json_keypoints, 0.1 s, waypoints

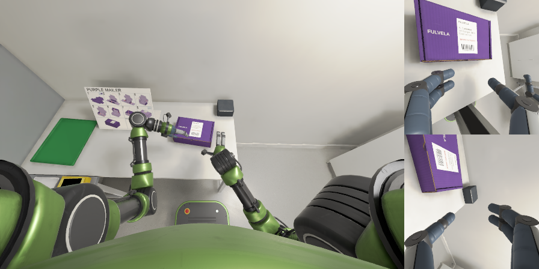R 452 -89 236, 90 -8 -42, 42 -7 91, 60, tips 0 -39 146, 12 38 147, -12 38 147. L 501 118 206, 18 -51 -84, -30 -84 45, 60, tips 0 39 146, 12 -39 146, -12 -39 146. Base. Head 0 60. Camera 99 0 906, 50 0 -87, 0 -100 0
{"right": {"points": [343.1, -80.0, 286.9, 434.8, -86.2, 200.0, 468.2, -92.1, 272.6], "thumb": [0.0, -39.3, 145.9], "index": [11.5, 37.8, 146.6], "middle": [-11.5, 38.0, 146.5]}, "left": {"points": [479.8, 179.1, 306.8, 489.1, 84.3, 223.5, 512.9, 152.2, 187.6], "thumb": [0.0, 38.8, 145.7], "index": [11.5, -38.7, 146.4], "middle": [-11.5, -38.6, 146.4]}, "base": [0.0, 0.0, 0.000], "head": [-0.002, 1.046]}

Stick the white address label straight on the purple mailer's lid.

{"done": true}
